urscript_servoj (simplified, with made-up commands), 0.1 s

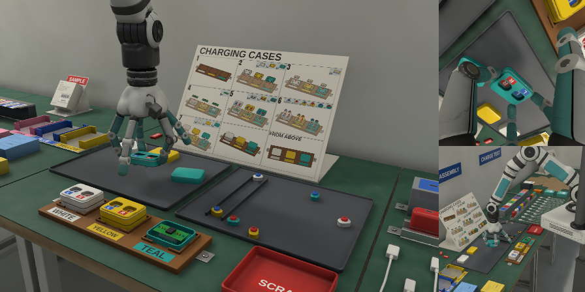R joints -35 46 106 0 28 -76, 473 293 72, 0 0 -100, -37 93 0, 70, tips 0 -43 146, 102 -33 138, 26 36 146, -24 33 145, -102 -33 138. Torso joints 781. Base. Camera 136 -395 370, 57 74 -35, 79 -61 2
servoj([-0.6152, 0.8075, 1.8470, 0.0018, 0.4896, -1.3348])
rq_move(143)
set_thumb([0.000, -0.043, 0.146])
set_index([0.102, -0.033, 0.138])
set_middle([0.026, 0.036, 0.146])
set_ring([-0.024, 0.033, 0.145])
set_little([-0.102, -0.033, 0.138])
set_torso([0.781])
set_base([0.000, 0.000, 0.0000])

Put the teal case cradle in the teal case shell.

servoj([-0.5542, 0.7518, 1.9758, -0.0067, 0.4243, -1.3881])
rq_move(167)
set_thumb([0.000, -0.040, 0.146])
set_middle([0.024, 0.033, 0.146])
set_ring([-0.023, 0.033, 0.145])
set_base([0.000, 0.000, 0.0003])
